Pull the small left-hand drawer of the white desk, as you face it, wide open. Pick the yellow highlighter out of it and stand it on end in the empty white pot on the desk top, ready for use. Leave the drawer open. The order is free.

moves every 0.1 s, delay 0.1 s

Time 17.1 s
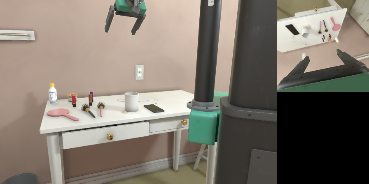C513 R481486474463561569410494457110e589423403

hold
R501505500499500500500
R501514499497500501500
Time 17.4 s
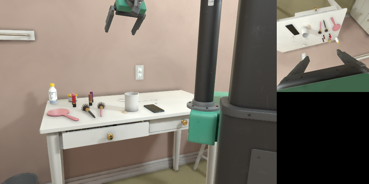C513 R481486474463561569410494457110e589423403

R502528499495499502500
R503541498493499503500
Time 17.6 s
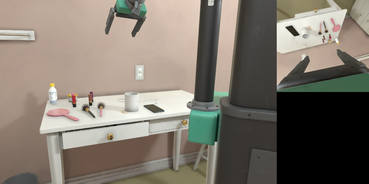C513 R481489474462563568410493457110e589423403

R504553498491499503500
R504559497489499503500
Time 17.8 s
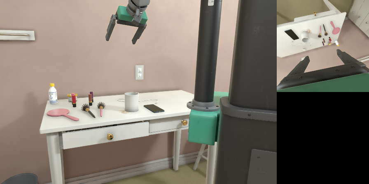C513 R482498473461565565411489457110e590424403

R505564497488498504500
R505565497488498504500
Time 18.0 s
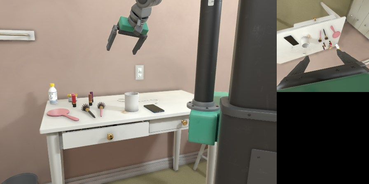C513 R483509473459569560411484457110e588424403

R505564497489498504500
R504563497489498504460
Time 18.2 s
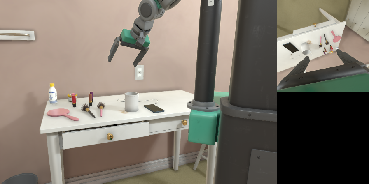C513 R484522472456572554412478457110e586425405

R505563497488498504460
R505563497488498504460
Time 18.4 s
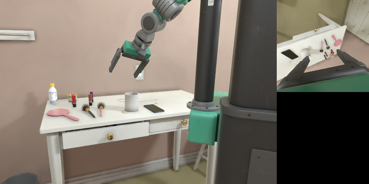C513 R484534472454575548413473458110e582426407

R505563497488498504460
R505564497489498504466
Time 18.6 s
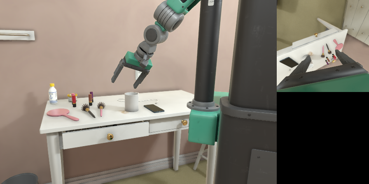C513 R485546471452577542414468460095e577428410

R504563498489498505500
R504563497489498505500
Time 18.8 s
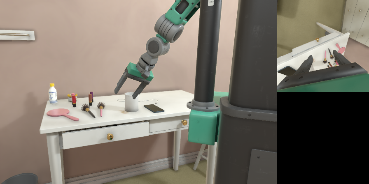C513 R486558471449579535416463461077e571431415

R502562499489498504500
R499562500489498504500
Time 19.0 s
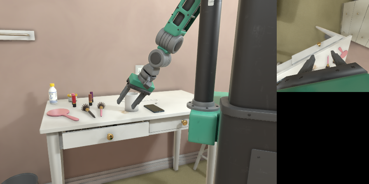C513 R487573470446580527417456464065e562438426

R491559503489498504500
R483557506489499504500
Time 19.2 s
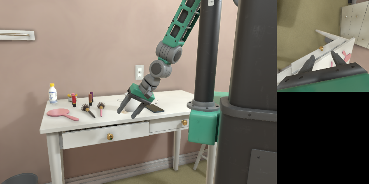C513 R486582470445580522419453466065e559442430

R476551509491499504500
R473545510493499503500
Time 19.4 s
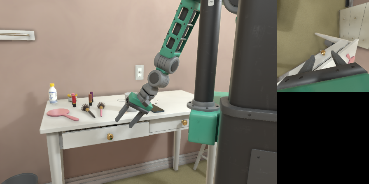C513 R483593471443580516420449469065e554451438

R475535509
R480525508
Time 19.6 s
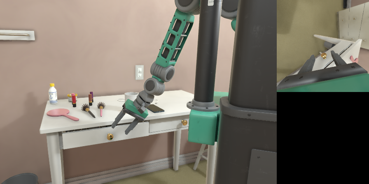C513 R478601473441580512421446471065e550460444

R487514505500499500500
hold
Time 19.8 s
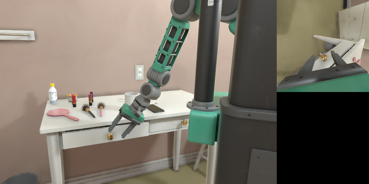C513 R474605475441580512421446471065e547466446

hold
hold
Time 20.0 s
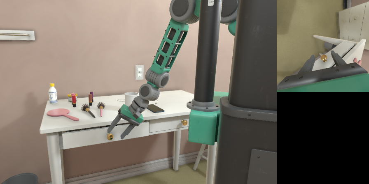C513 R473606475441580511421446471065e546468446

hold
R497503504
R493507508
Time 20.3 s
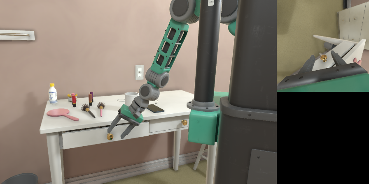C513 R473606475441580511421446471065e546467446

R488513513
R484516517500499501500
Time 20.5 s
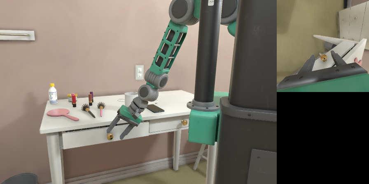C513 R472608477441580511421446471065e545469447

R484517517
R485515515501499500460
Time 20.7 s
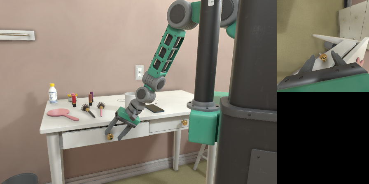C513 R468611480440580511422445470065e544473449

R488511510501500500460
R491508507500500500460
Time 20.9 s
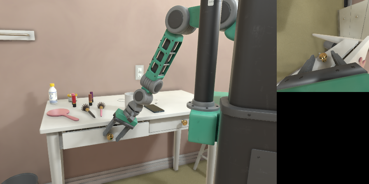C513 R466614483440580511422446470065e543478450

R496505504500500500460
R498502502500500500460
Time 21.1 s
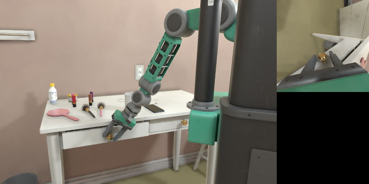C513 R464615484440580511422445470048e542480451

R500500500500500500460
R500500500500500500465
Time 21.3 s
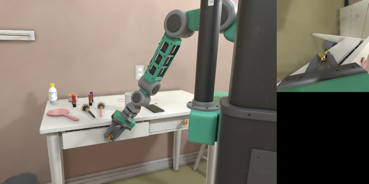C513 R464616484441580511422446470034e542481451

hold
hold
hold
